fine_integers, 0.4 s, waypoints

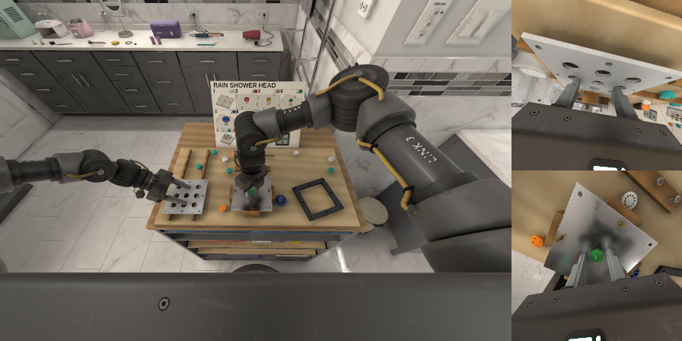R 441 14 73, 0 0 -100, 70 -71 0, 34. L 439 279 42, 0 -71 -70, 100 0 0, 58. Base. Head 0 54. Camera 123 0 646, 58 0 -81, 0 -100 0
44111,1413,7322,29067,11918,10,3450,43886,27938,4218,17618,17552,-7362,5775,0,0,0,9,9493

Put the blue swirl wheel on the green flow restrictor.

43650,-1804,10946,28085,14090,34,6350,43882,27944,4197,17604,17560,-7353,4793,0,0,-3,11,9491
